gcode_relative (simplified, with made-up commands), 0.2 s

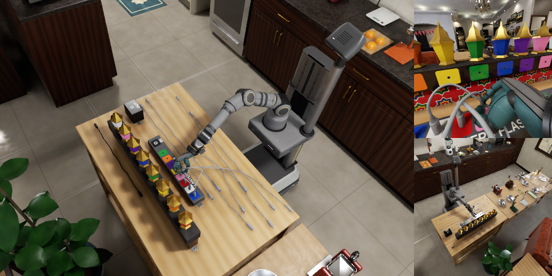R 761 53 71, 46 60 -65, 82 -58 4, 2, tips 15 28 91, 15 48 92, 6 38 53. Base. Camera 1178 745 1444, -38 -47 -80, -82 57 5

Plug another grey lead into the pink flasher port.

G91 G1 X-0.2 Y0.1 Z-3.3 A0.0 B0.0 C0.0 S0.0
M100 (thumb) 1.1 5.1 -4.8
M100 (index) 1.0 -4.5 -5.0
